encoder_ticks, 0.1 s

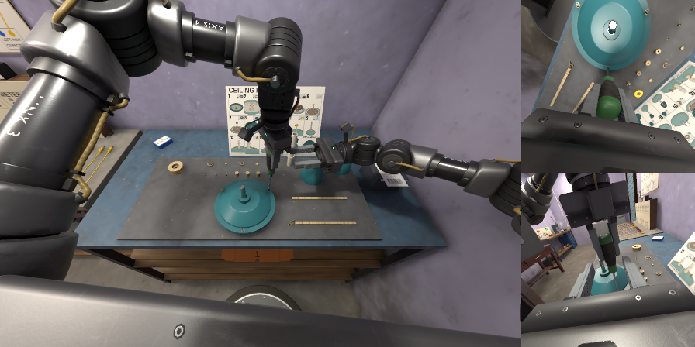R joints 78 43 -99 98 0 45 -109, 509 -61 217, -18 98 -6, 98 19 0, 50. L joints 116 1 -106 93 -73 25 119, 496 10 211, 0 0 -100, 89 45 0, 29. Torso joints 696. Base. Head 6 50. Camera 127 8 588, 64 6 -77, 10 -100 0
2940,2541,925,3162,2043,2558,812,50,3367,2055,838,3104,1221,2333,3405,29,696,0,0,2048,2113,2616

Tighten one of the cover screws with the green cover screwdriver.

2940,2540,926,3160,2043,2559,813,50,3386,2051,805,3115,1263,2347,3079,0,696,0,0,2048,2112,2616
